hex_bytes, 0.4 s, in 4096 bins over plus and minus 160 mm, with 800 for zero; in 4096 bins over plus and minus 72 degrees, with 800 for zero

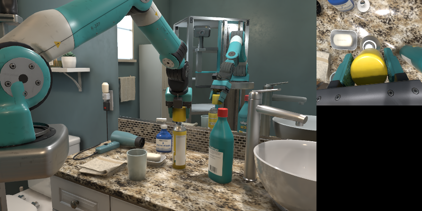R 83 181 923, 8 89 44, 99 0 -17, 52. Camera 415, 0 16 99, 100 0 0

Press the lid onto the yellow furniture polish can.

8BE7FD8B6800800800806
